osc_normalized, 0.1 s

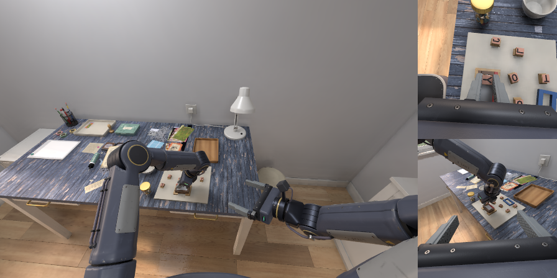R 378 -112 270, 56 76 -33, 79 -61 -6, 110. L 551 156 69, 4 52 -85, 100 -9 0, 19. Camera 58 0 795, 76 1 -65, 1 -100 0

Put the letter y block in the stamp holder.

[0.000, 0.000, 0.000, 0.000, 0.000, 0.000, -1.00, 0.004, -0.002, -0.011, 0.000, 0.000, 0.000, 1.00]
